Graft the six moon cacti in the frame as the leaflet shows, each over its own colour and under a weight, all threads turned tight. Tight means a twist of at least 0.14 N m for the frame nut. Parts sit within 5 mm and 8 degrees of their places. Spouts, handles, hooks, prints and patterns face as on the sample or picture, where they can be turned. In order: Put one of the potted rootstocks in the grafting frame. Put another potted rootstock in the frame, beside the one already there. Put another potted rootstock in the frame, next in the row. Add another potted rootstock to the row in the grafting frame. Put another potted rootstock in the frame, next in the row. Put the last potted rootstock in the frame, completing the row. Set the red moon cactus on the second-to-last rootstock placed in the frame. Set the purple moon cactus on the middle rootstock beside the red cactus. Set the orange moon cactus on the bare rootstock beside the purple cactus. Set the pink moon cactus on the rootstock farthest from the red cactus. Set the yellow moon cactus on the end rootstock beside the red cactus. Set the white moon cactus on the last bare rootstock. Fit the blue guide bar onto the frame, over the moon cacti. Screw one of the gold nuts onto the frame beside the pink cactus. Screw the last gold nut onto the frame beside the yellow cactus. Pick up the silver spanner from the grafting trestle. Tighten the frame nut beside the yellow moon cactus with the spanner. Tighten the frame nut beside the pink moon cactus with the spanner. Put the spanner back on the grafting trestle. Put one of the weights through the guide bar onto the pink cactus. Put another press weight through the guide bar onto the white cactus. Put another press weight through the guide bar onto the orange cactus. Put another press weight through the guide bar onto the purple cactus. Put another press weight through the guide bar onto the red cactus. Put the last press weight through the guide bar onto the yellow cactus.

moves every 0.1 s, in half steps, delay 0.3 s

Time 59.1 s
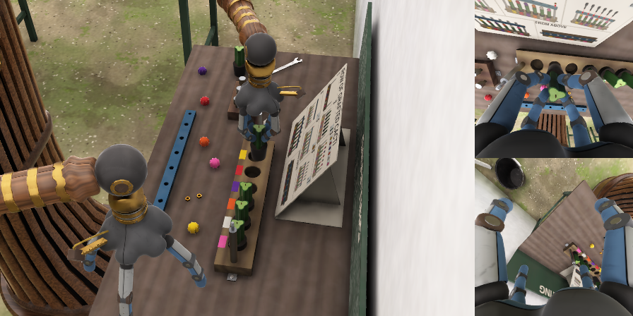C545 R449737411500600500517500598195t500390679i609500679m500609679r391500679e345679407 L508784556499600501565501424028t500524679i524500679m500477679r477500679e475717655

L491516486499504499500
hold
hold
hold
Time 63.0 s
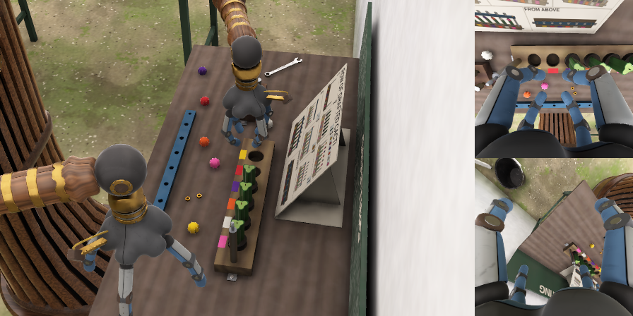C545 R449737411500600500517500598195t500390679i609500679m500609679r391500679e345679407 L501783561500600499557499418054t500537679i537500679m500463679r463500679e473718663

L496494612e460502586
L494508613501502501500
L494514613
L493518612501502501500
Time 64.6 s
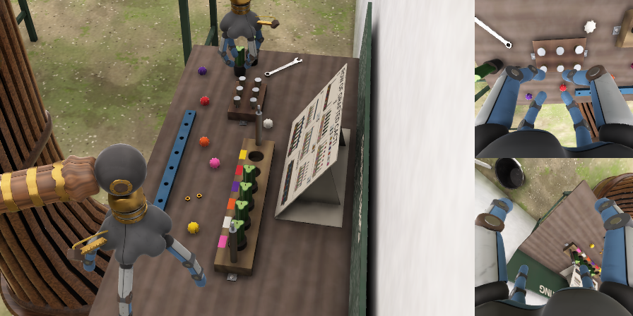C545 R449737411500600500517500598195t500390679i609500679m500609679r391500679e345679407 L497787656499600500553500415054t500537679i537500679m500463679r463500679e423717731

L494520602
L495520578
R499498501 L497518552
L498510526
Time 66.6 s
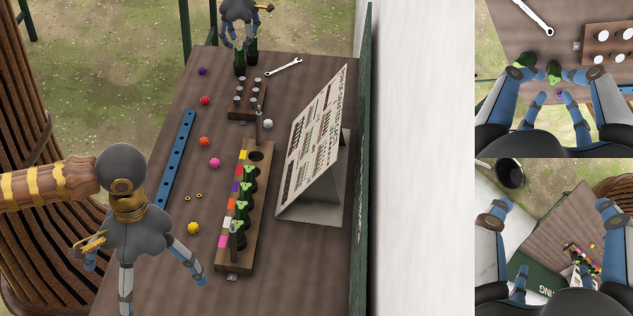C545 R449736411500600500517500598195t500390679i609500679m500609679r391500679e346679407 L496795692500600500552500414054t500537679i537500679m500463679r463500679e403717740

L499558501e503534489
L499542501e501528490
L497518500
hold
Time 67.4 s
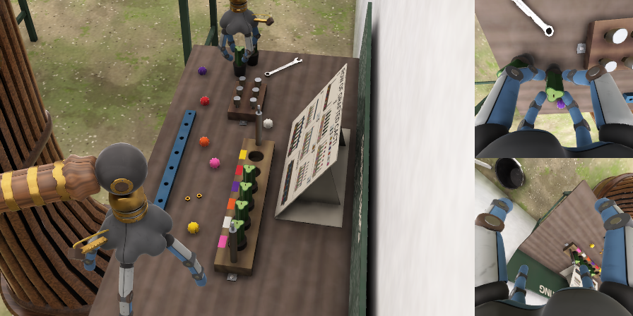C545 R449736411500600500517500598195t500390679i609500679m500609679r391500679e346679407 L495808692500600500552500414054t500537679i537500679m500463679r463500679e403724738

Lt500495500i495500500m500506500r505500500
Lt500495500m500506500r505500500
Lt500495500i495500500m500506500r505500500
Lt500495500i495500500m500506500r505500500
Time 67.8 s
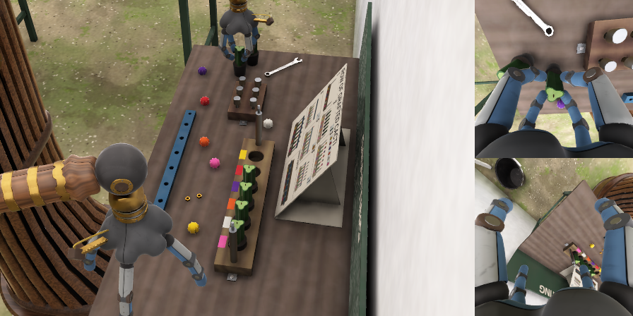C545 R449736411500600500517500598195t500390679i609500679m500609679r391500679e346679407 L495808692500600500552500414043t500531679i533500679m500469679r469500679e403724738

Lt500495500i495500500m500506500r505500500
Lt500498500i495500500m500502499r506500500
Lt500501500i500500499r506500500
Lt500497498i496500498m500506497r503500498
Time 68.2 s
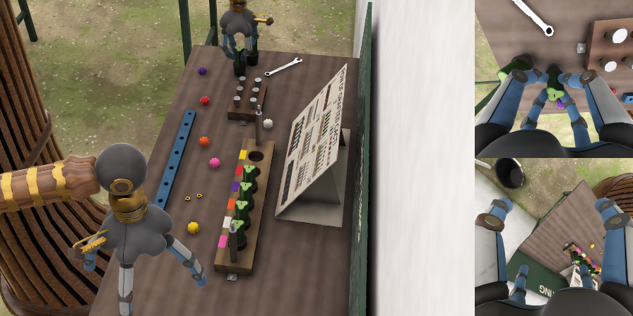C545 R449736411500600500517500598195t500390679i609500679m500609679r391500679e346679407 L495808692500600500552500414031t500525679i528500679m500475680r475500679e403724738

Lt500494497i493500496m500510496r506500496
L499500501t500494498i493500498m499508498r504500497
Lt500495498m499506498r505500497
Li495500498
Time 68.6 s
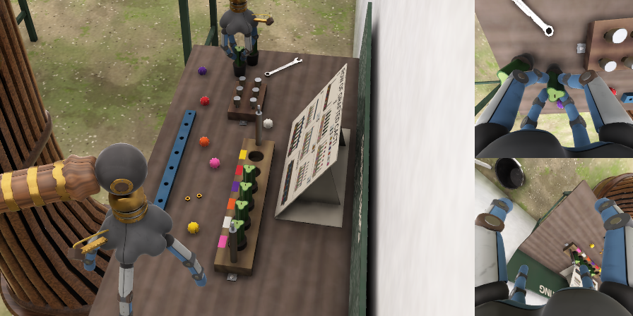C545 R449736411500600500517500598195t500390679i609500679m500609679r391500679e346679407 L495808692500600500552500414029t500525679i527500679m500476679r477500680e403724738

Li495501498
Lr506500497
L497490497
L494474492
L487456473
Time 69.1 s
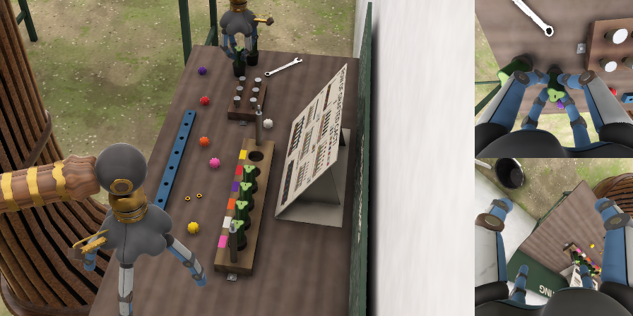C545 R449736411500600500517500598195t500390679i609500679m500609679r391500679e346679407 L495808692500600500552500414027t500524679i525500679m500477679r477500679e403724738

L479444447
L473444424i495501497m499506497r507500496
L471450412t500495498i494501497m498507497r508500496e531494491
L472458407500502500500t500494498i493501497m498508497r509500496e539500485
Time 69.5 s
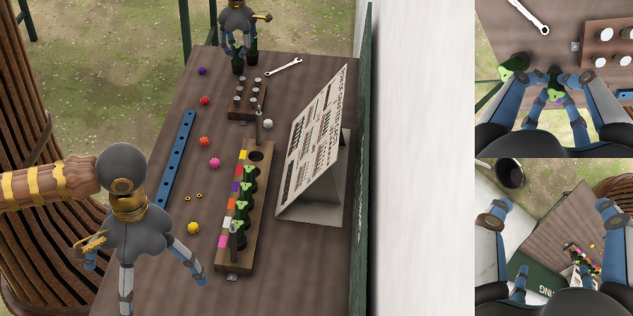C545 R449736411500600500517500598195t500390679i609500679m500609679r391500679e346679407 L494801688500600500552500414027t500524679i525500679m500477679r477500679e403721739

L473464403t500494497e548502479
L476470403499502501500e556502473
L480480399e564506467
L483488396499502501500e571508460
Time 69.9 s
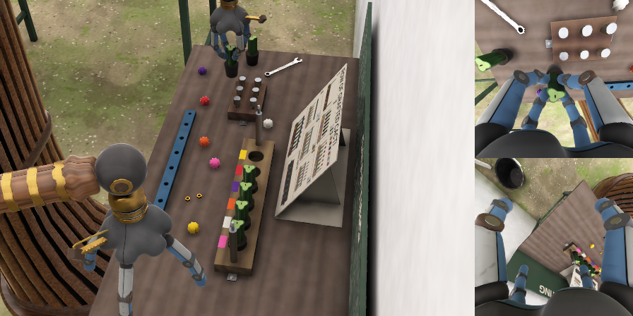C545 R449737411500600500517500598195t500390679i609500679m500609679r391500679e346679407 L488791668501600501551500414027t500523679i525500679m500477679r477501679e408719737

L486490396e574512451
L492490396500502500500e576514446
L496492397
L499490397499502501500
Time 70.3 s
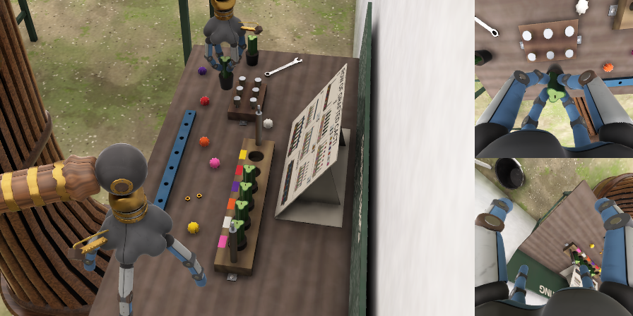C545 R449736411500600500517500598195t500390679i609500679m500609679r391500679e346679407 L484787643500600501550501413027t500523679i525500679m500477680r477501679e425721728

L504490397
L510490396499502499500e576508420
L514490398499502499500i494502497m498507496e571508416
L516490399e568502413
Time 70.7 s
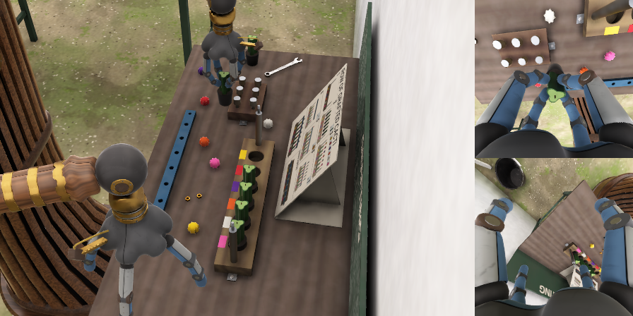C545 R449737411500600500517500598195t500390679i609500679m500609679r391500679e346679407 L484785622499600501549501413027t500523679i525500679m500477680r477501679e438722718

L520490400497502500500e564498409
L526492400e558496409
L530496402499502499500e554496405
L534508406e546500405
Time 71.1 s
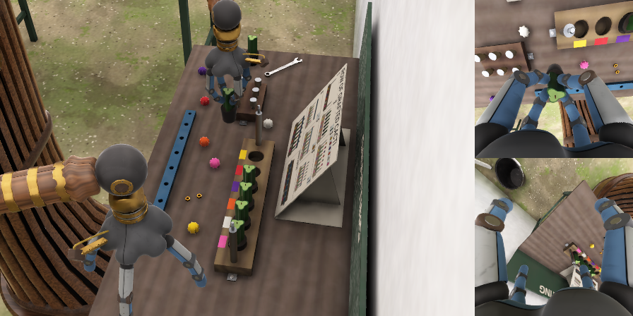C545 R449737411500600500517500598195t500390679i609500679m500609679r391500679e345679407 L488784599499600501548501412027t500523679i525500679m500477679r477501679e455722700

L536522410499502499500e536506407
L537532414
L537538417
L534538433
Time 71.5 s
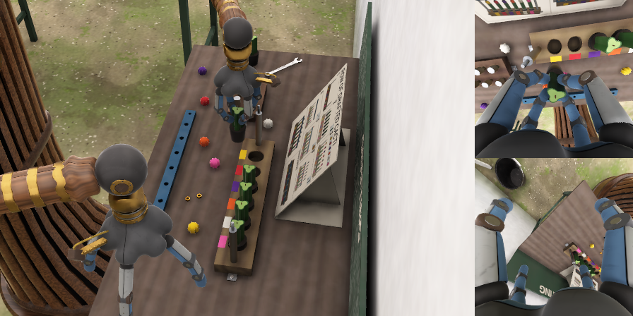C545 R449737411500600500517500598195t500390679i609500679m500609679r391500679e345679407 L495785577499600501547501412027t500523679i525500678m500477679r477501679e467722679

L523532456497502497500
L514520480
L504506496
Li495502497m497506497
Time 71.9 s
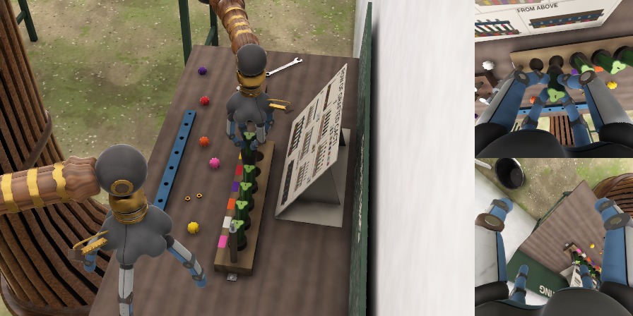C545 R449737411500600500517500598195t500390679i609500679m500609679r391500679e345679407 L503793560498600501546502411027t500523679i525500678m500477679r477501679e472723660

hold
hold
hold
L500498503
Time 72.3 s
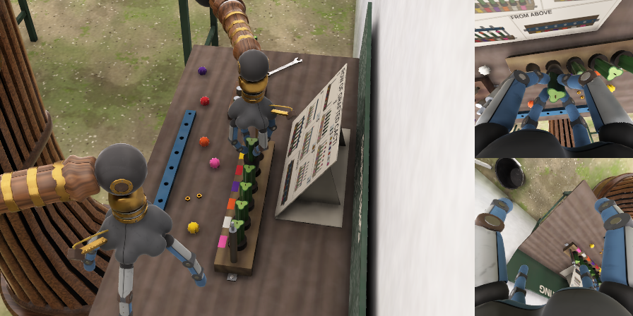C545 R449736411500600500517500598195t500390679i609500679m500609679r391500679e345679407 L504795558499600500546500411027t500523679i525500678m500477679r477501679e472724658

L500498506
hold
Li495502498m498506498r510500495
hold
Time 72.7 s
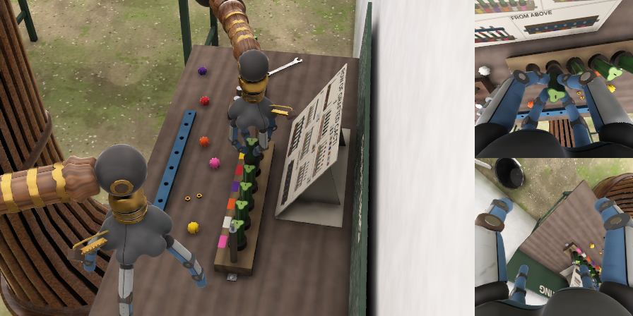C545 R449737411500600500517500598195t500390679i609500679m500609679r391500679e345679407 L504795558499600500546500411027t500523679i525500678m500477679r477501679e472724658

hold
L500516503
L503532506
L502540504
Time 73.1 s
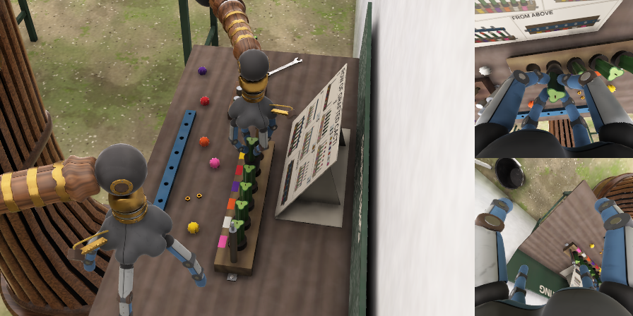C545 R449737411500600500517500598195t500390679i609500679m500609679r391500679e345679407 L504795558499600500546500411027t500523679i525500678m500477680r477501679e472724658

L500540503
L497532503
L497520503500500500500
L497510503
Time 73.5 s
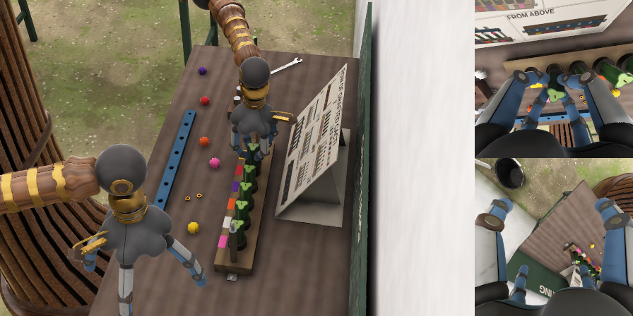C545 R449737411500600500517500598195t500390679i609500679m500609679r391500679e345679407 L505802558499600500545500411027t500523679i525500678m500477680r477501679e472726658

hold
hold
Lt500496498i497502499m498505498r508500496
Lt500499500i499501500m499502500r503500499
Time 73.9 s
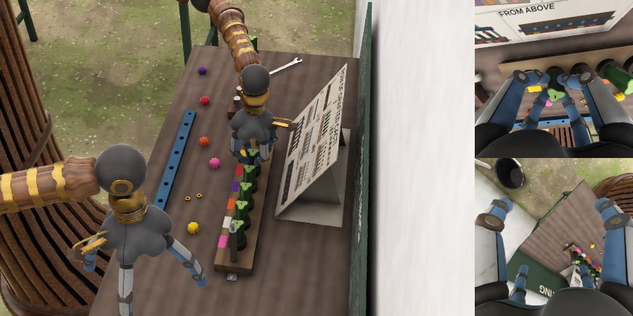C545 R449737411500600500517500598195t500390679i609500679m500609679r391500679e345679407 L505806559499600500546501411027t500523679i525500678m500477680r477501679e471729657

Lt500501500i501500500m500499500r499500500
Lt500501500i501500500r499500500
L499500501t500502499i502500499m500498499r498500499
Lt500502500i503500500m500497500r498500500
Lt500505500i506500500m500492500r494500500
Lt500507500i508500501m500490500r492500500
Lt500506500i505500501
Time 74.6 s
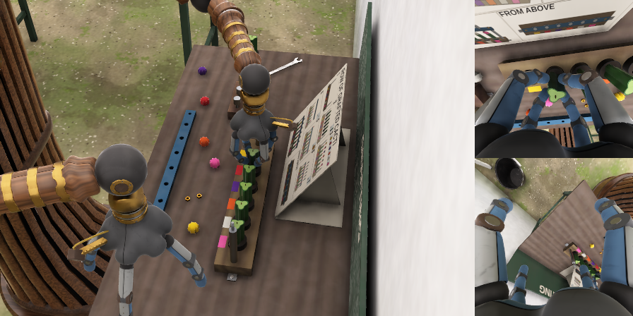C545 R449737411500600500517500598195t500390679i609500679m500609679r391500679e345679407 L505807559499600500546500411030t500525679i526500678m500476680r475501679e471729657

Li502500500m500496499
Lm500499500r498499500
hold
hold
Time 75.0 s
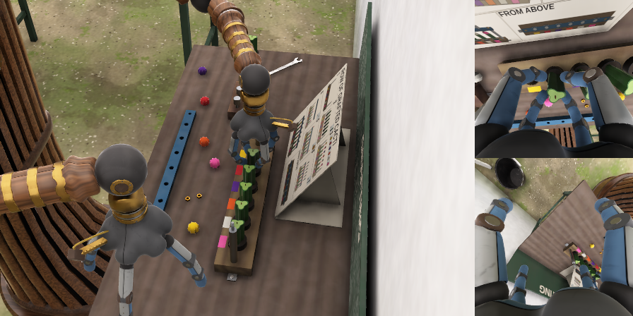C545 R449737411500600500517500598195t500390679i609500679m500609679r391500679e345679407 L505807559499600500545500411046t500532679i533500679m500467679r468501679e471729657

hold
L497478503t500503500i503500500m500497500r497500500
L499454504e506486500
L499426516e509472511
L499408533t500501500e509462525
L500408555
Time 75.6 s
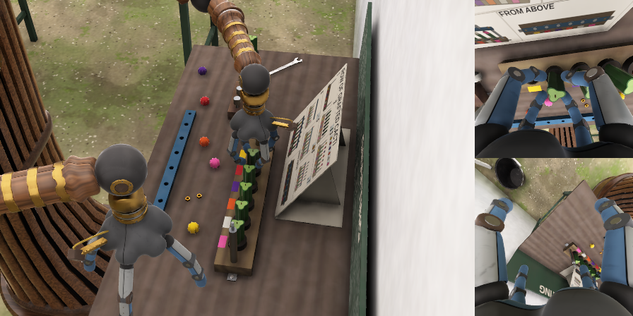C545 R449737411500600500517500598195t500390679i609500679m500609679r391500679e345679407 L505803559499600500545500411051t500535679i535500679m500465679r465500679e471727658

L499422579
L500434593
L501442600500498503500
L501462606501498501500e471490577
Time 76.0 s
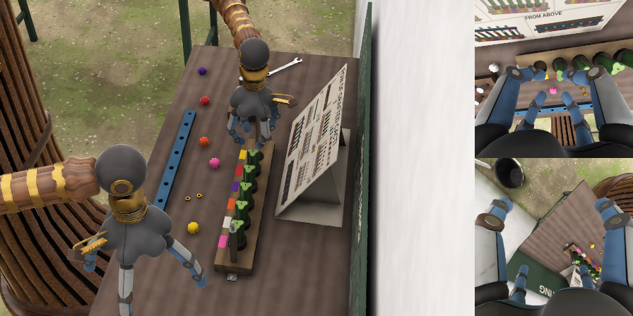C545 R449737411500600500517500598195t500390679i609500679m500609679r391500679e345679407 L505787565500600500545500411054t500536679i536500679m500463679r463500679e472721665

L500482610
L500500613501498501500
L502510615
L500516613
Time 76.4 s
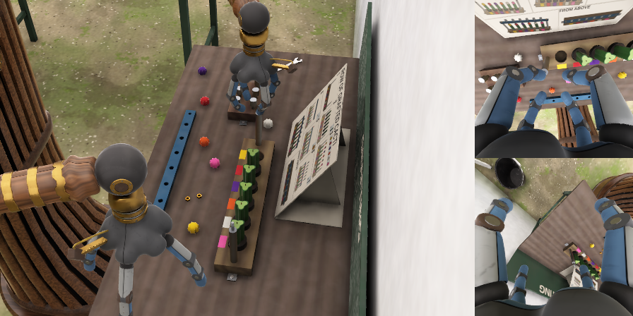C545 R449736411500600500517500598195t500390679i609500679m500609679r391500679e345679407 L506775586500600500546500411054t500536679i536500679m500463679r463500679e467716683

L500516613
L500516613500498500500e442510567
L500518613e439510564
L500518613e441508557
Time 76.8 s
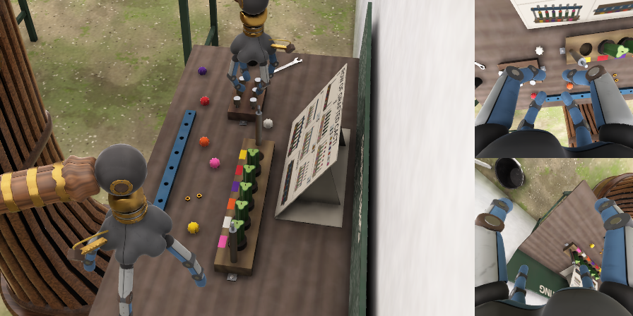C545 R449737411500600500517500598195t500390679i609500679m500609679r391500679e345679407 L506777611499600500547500412054t500536679i536500679m500463679r463500679e455716702

L502516615e442502552
L500516613501498501500e443500548
L500518613e445500544
L500518610501498499500e446498540
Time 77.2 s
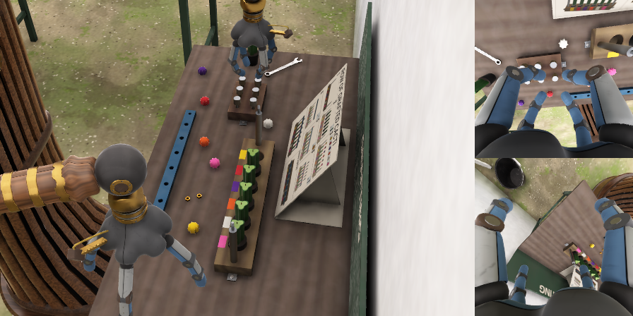C545 R449736411500600500517500598195t500390679i609500679m500609679r391500679e345679407 L506781638499600499547500412054t500536679i536500679m500463679r463500679e438718720

L501516612e447498535
L501516612e448500531
L499518612e453500527
L500516610500498500500e455498524
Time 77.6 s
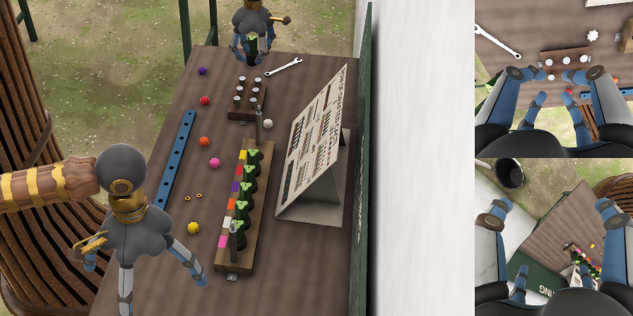C545 R449737411500600500517500598195t500390679i609500679m500609679r391500679e345679407 L507785660499600500548500413054t500536679i536500679m500463679r463500679e427718728

L501516612e461496521
L500518610501498499500e465498516
L500520605e471500513
L499520579e482502508
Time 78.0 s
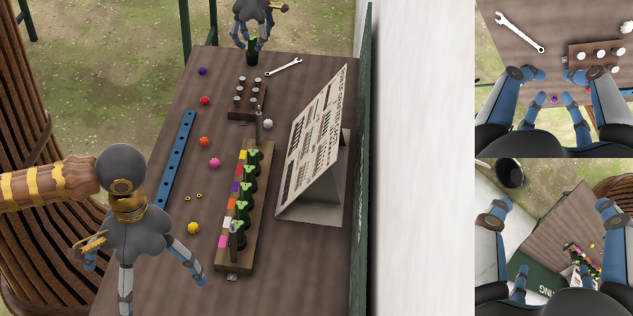C545 R449736411500600500517500598195t500390679i609500679m500609679r391500679e345679407 L507789684499600499549500413054t500536679i536500679m500463679r463500679e415718735

L498518551e492502503
L499510524e497502500
Le504500498
hold
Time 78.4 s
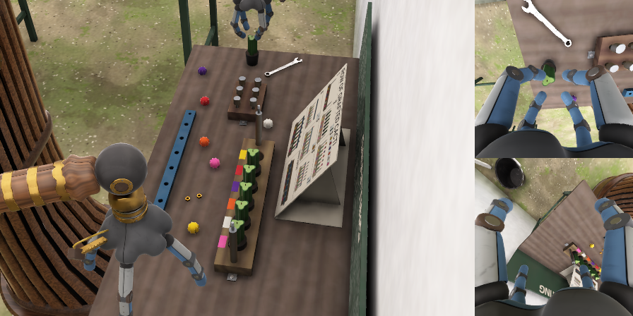C545 R449736411500600500517500598195t500390679i609500679m500609679r391500679e346679407 L507794706499600499550500413054t500536679i536500679m500463679r463500679e408718738

hold
hold
hold
L497498500
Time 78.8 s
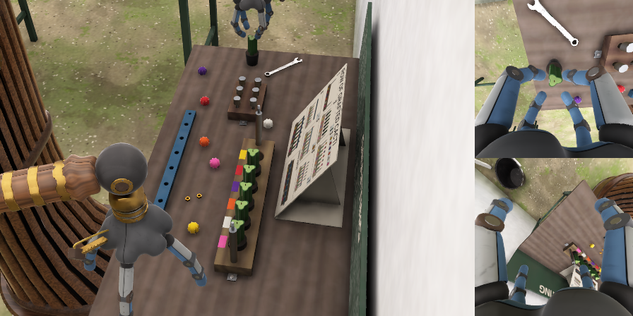C545 R449737411500600500517500598195t500390679i609500679m500609679r391500679e346679407 L507795709500600500550500413054t500536679i536500679m500463679r463500679e407718738

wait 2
L497524497
L497550497
L497560500
L499552501
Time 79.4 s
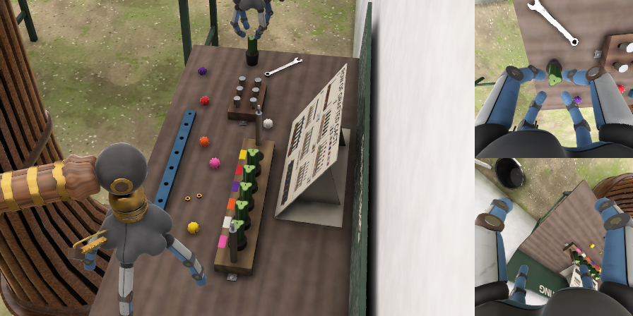C545 R449736411500600500517500598195t500390679i609500679m500609679r391500679e346679407 L507795709500600500550500413054t500536679i536500679m500463679r463500679e407718738

L497532500
hold
hold
Lt500497500i498500500m500504500r503500500
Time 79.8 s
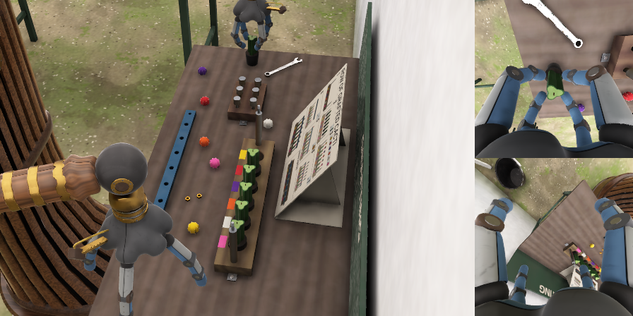C545 R449736411500600500517500598195t500390679i609500679m500609679r391500679e346679407 L507808709500600500550500413054t500536679i536500679m500463679r463500679e407724736

Lt500495500i496500500m500506500r505500500
Lt500495500i496500500
Lt500495500i495500500m500506499r505500500
Lt500495500i495500500m500506499r505500500
